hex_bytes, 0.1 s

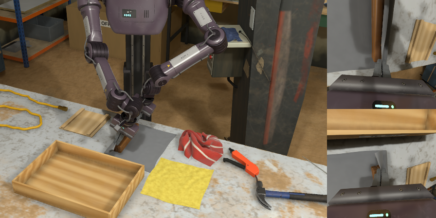R -165 1052 1425, -35 92 14, -86 -38 34, 2. L -96 1052 1603, -35 93 15, -86 -38 35, 2. Base. Camera 1114, 2 53 85, 100 -3 0

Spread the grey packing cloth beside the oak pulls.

8067E67F6800800800F658077E4800800800800F66800800800
